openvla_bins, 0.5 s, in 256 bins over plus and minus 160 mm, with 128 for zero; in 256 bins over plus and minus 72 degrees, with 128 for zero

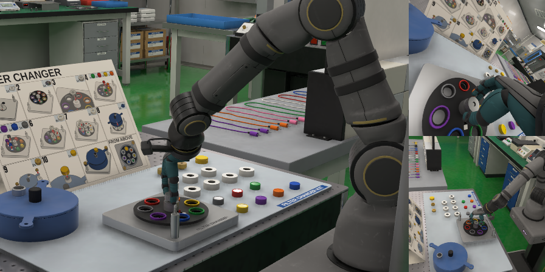R -65 115 1349, -4 97 26, -20 -26 95, 35, tips 13 15 105, 20 63 105, 5 63 105. Base. Camera 537, 4 -97 -26

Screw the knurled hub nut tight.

128 128 128 130 75 114 112 128 128 128 128 128 128 128 128 128 128 128 128
